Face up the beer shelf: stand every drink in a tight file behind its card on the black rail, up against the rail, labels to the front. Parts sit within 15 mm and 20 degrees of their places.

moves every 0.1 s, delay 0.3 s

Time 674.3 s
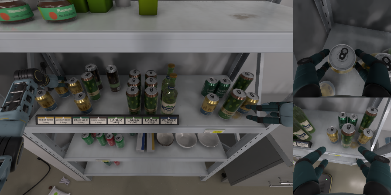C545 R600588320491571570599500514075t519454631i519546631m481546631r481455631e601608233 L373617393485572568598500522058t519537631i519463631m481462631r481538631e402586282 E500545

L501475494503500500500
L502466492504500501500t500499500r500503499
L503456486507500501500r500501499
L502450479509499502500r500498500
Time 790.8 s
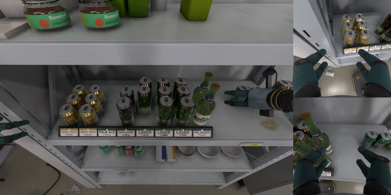C545 R590588338498566575600501502075t518454631i519546631m481545631r481454631e606603242 L392588305510571570599500486076t518546631i519454631m481454631r481546631e399607219 E500545

R521499520507525498500
R519499520506525498500
R517500520505525498500
R516500521503525498500
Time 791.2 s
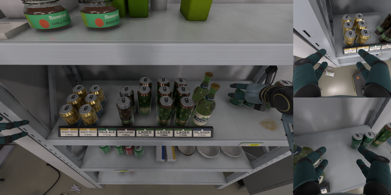C545 R598589346521561577596500474075t518454631i519546631m481545631r481454631e605603246 L392588305510571570599500486076t518546631i519454631m481454631r481546631e399607219 E500545

R515499522502525499500
R513499524501525499500
R513499525501525499500
R512499525501525499500
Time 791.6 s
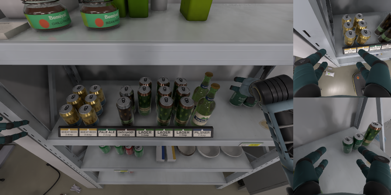C545 R604589353543557570585500447075t518454631i519546631m481545631r481454631e602603255 L392588305510571570599500486076t518546631i519454631m481454631r481546631e399607218 E500545

R512498525501525499500e479484540
R511498524501524500500e479481539
R510498523501522500500
R508499518501518499500
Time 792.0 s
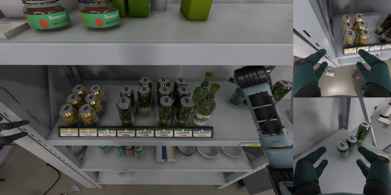C545 R609589360560557557569500428075t518454631i519546631m481545631r481454631e595601269 L392588304510571570599500486076t518546631i519454631m481454631r481546631e399607218 E500545

R505498513501513499500
R503498506
R502498502500503500500
R501499499500501500500
